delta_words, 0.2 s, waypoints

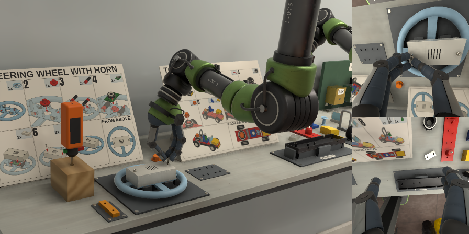R 406 331 1513, -9 99 12, 81 0 59, 126, tips 0 -75 146, 12 74 147, -12 74 147. L 7 450 1158, 11 99 0, -90 10 -42, 0, tips 0 10 145, 12 -9 147, -12 -4 145. Base. Camera 524, 2 28 96, 100 -7 0

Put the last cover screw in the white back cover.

R right 0 tipaway 0 L down 1t500498500i500505498m500501500
